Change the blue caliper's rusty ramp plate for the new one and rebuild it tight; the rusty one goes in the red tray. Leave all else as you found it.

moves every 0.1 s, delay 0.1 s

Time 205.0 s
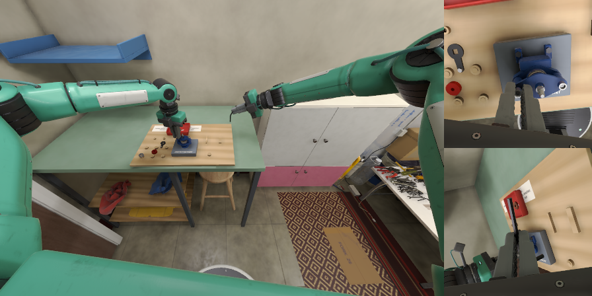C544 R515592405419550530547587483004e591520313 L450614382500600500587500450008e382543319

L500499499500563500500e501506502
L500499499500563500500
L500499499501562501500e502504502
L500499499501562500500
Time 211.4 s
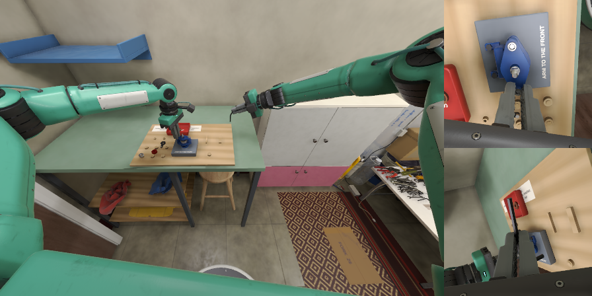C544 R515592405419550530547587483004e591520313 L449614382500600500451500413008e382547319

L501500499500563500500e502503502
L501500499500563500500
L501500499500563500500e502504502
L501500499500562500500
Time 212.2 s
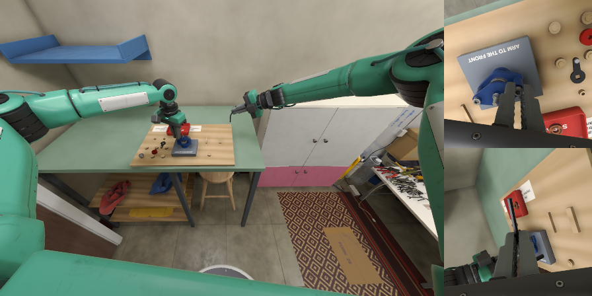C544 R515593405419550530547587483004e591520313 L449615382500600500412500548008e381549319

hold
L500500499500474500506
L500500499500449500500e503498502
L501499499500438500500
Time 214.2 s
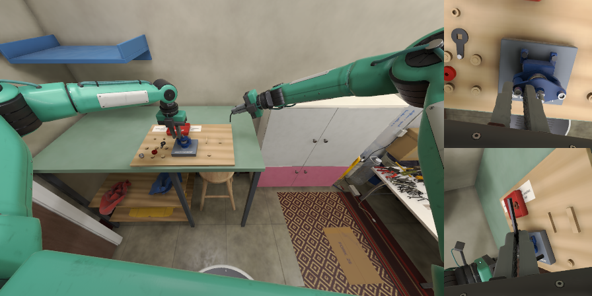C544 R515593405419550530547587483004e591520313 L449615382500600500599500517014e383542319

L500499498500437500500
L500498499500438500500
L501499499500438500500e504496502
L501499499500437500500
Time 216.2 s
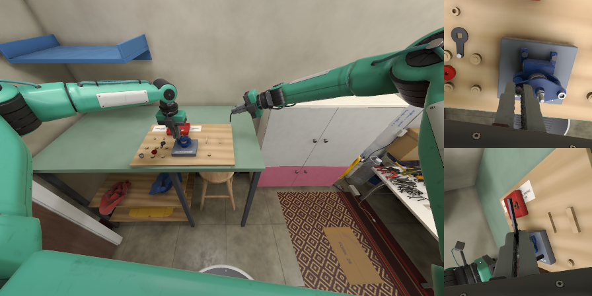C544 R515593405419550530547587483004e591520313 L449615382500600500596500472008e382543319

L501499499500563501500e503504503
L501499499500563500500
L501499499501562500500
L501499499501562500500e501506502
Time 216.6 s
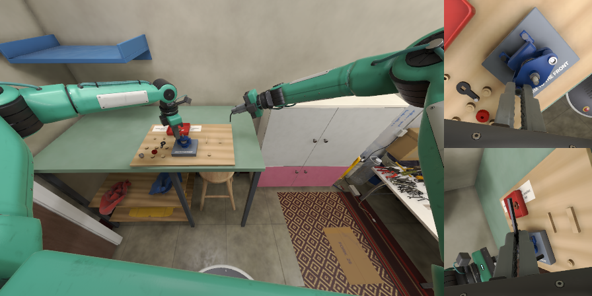C544 R515593405419550530547587483004e591520313 L449615382500600500538500408008e382545319

L501499499500562500500
L501499499500563501500e503504503
L501499499500563500500
L501499499501563500500e502503502
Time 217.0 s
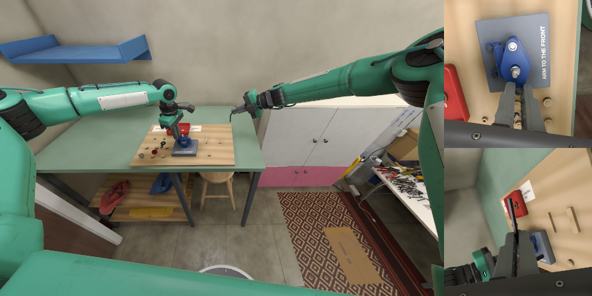C544 R515593405419550530547587483004e591520313 L449615382500600500452500412008e382547319

L501499499501562500500
L501499499500562500500e502504502
L501499499500562500500
L501499499500563500500e502503502
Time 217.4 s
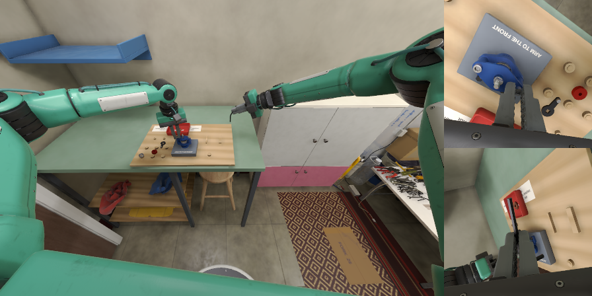C544 R515593405419550530547587483004e591520313 L450615382500600500401500483008e381548319

L500499499500558500500
L500499499500538500500
hold
hold
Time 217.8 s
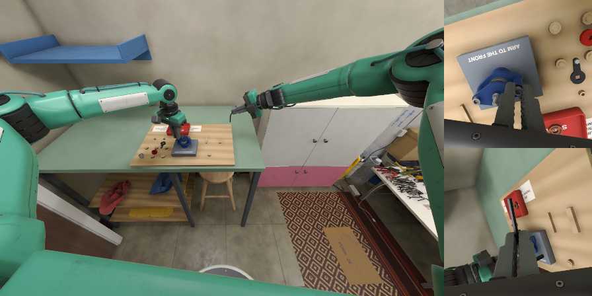C544 R515593405419550530547587483004e591520313 L449615382500600500412500548008e381550319

hold
L500499499500475500506e502498501
L500498499500450500500
L501498499500439500500e504495502
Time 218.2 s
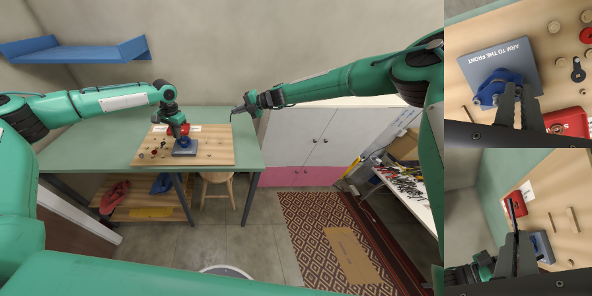C544 R515593405419550530547587483004e591520313 L449615382500600500404500527014e381549319

L501498498500438500500
L501498498500437500500
L501499499500437500500e503498502
L501499499500438500500
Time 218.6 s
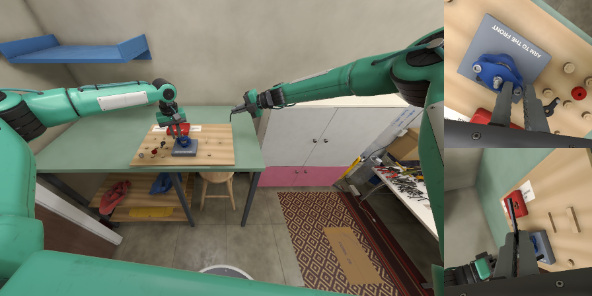C544 R515592405419550530547587483004e591520313 L449614382501600500419500441014e381547319

L501498499500438501500e504495502
L501499499500437501500
L501498499500437500500e504496502
L500499498500437500500
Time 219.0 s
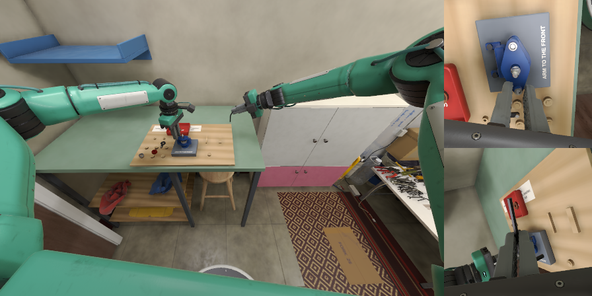C544 R515593405419550530547587483004e591520313 L450615382500600500495500400014e382545319

L500498499500437500500e504495502
L501499499500438500500
L501499499500438500500
L501499498500438500500e504496502
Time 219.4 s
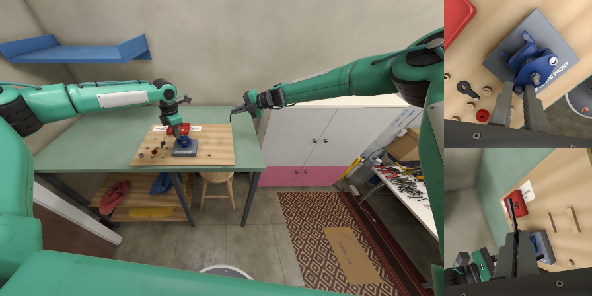C544 R515593405419550530547587483004e591520313 L450615382500600500575500434014e382544319

L500499499500437500500
L500498499500437500500e503495501
L500499499500437500500
L501498499500438500500e504493501
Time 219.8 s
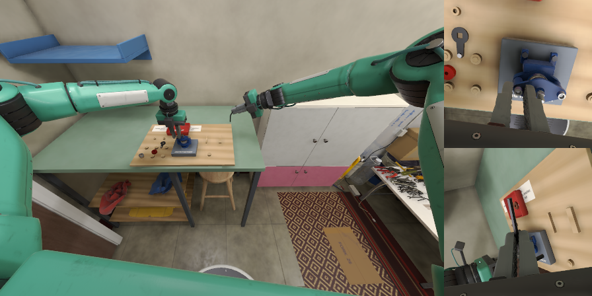C544 R515593405419550530547587483004e591520313 L449614382500600500598500518014e383541319

L501499499500438500500
L501499499501438500500
L501499498500437500500e505494502
L500499498500437500500
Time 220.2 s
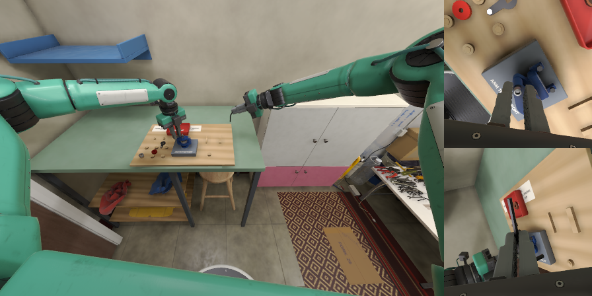C544 R515593405419550530547587483004e591520313 L449615382500600500548500588014e384539319

L501498499500441500500
L501499499500463500500
L501499499500486500500
L500499499
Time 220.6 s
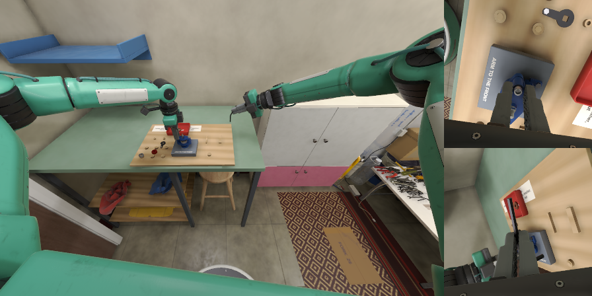C544 R515593405419550530547587483004e591520313 L450615382500600500483500599014e384538319

hold
L500498499501504500492
L501499499501525500500e502501502
L501499499500547500500
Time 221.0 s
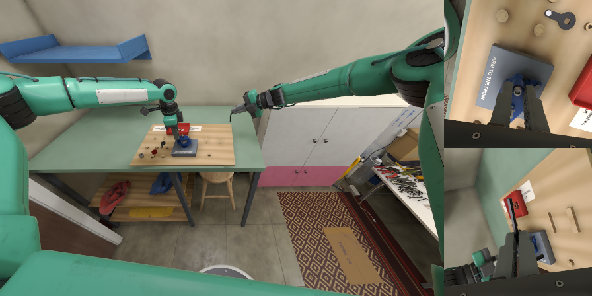C544 R515593405419550530547587483004e591520313 L449615382500600500488500599009e384538318

L501499499500560500500e502506503
L501499499500562500500
L501499499500563500497
L501499499500563500500e500508502
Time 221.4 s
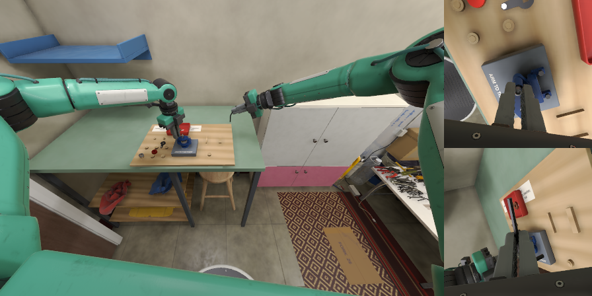C544 R515593405419550530547587483004e591520313 L449614382500600500566500575008e383541319

L501499499500562500500
L501499499501562500500e501505502
L500499499501562500500
L500499499500562500500e501505502
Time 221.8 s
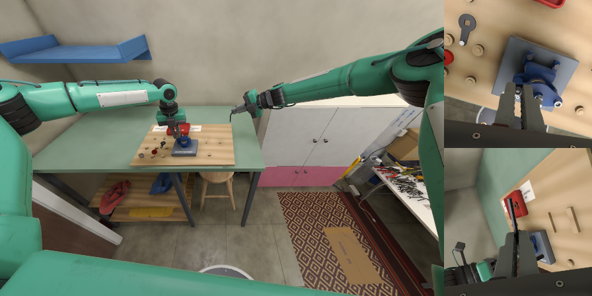C544 R515593405419550530547587483004e591520313 L450615382500600500600500495008e382543319

L500499499500563500500
L500499499500563501500e502504502
L500499499500563501500
L500499499500562500500e502503502
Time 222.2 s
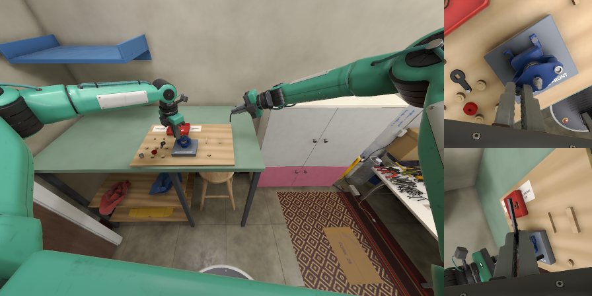C544 R515593405419550530547587483004e591520313 L449615382500600500559500419008e382545319

L500499499500562500500
L500499499501562500500
L500499499501562500500e501506502
L500499499501563500500
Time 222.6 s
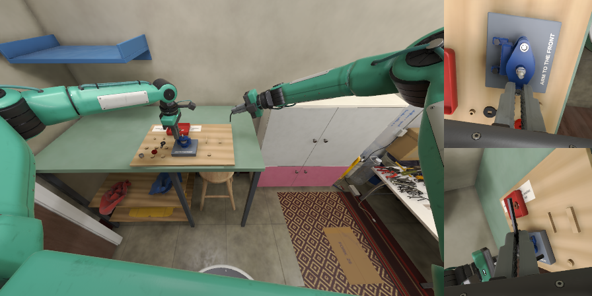C544 R515593405419550530547587483004e591520313 L449615382500600500474500404008e381547319

L500499499500563500500e502503502
L500499499500562500500
L500499499501562501500e502503502
L500499499501563500500
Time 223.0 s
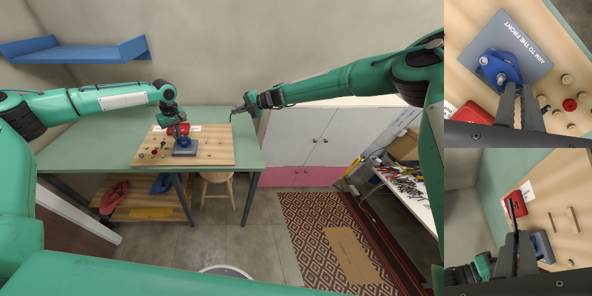C544 R515593405419550530547587483004e591520313 L449615382500600499408500461008e381548319

L500499499500563500500e502503502
L500499499500558500500
L500499499501537500500
L500499499501515500500
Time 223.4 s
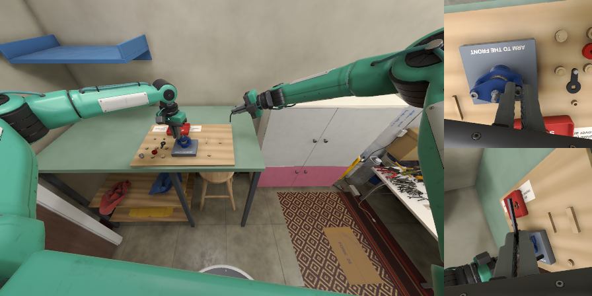C544 R515593405419550530547587483004e591521313 L449615382500600500409500542008e381550319

hold
hold
L501499499500475500506e504496502
L501498499500450500500
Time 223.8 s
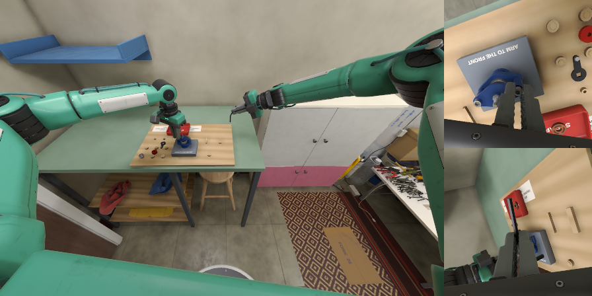C544 R515593405419550530547587483004e591521313 L449615382500600500411500545009e381549319

L501498499500438500500
L501498499500437500500e503497502
L500499499500437500500
L501498499500438500500e504495502
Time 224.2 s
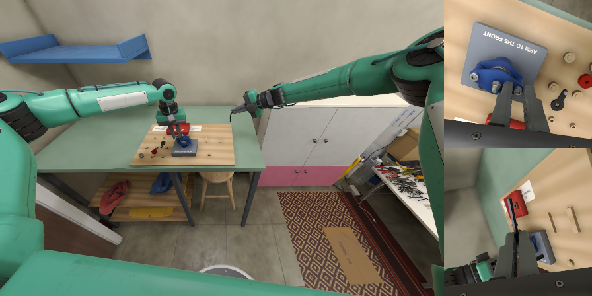C544 R515593405419550530547587483004e591520313 L449615382500600500408500460014e381547319

L501499498500438500500
L501498499500437500500
L500499499500437500500e503498502
L500499499500438500500
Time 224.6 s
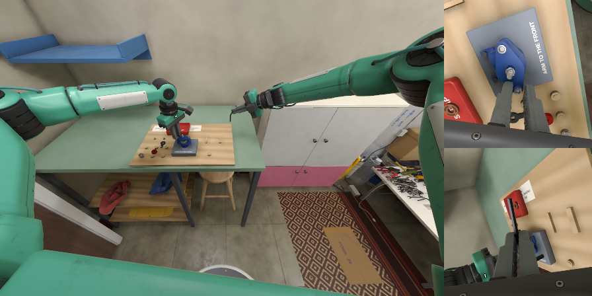C544 R515592405419550530547587483004e591520313 L449614382500600500474500403014e381546319

L501498499500438500500e505495503
L501499499500437500500
L501499499500437500500e504495502
L501499498500438500500
